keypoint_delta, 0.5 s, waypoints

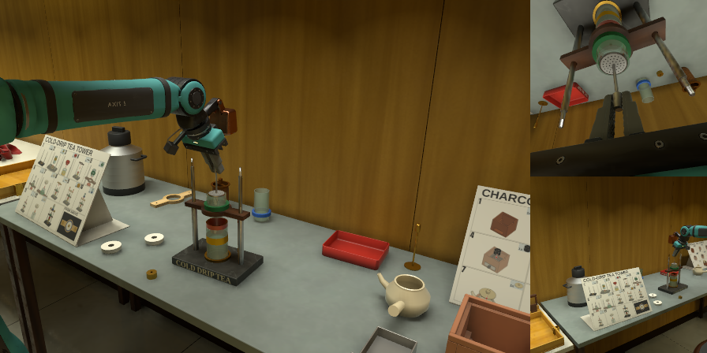R -123 321 1034, 28 88 39, -81 0 59, 12. Base. Camera 610, 0 32 95, 100 -1 0

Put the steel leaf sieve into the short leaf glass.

R500512500490501506509501493
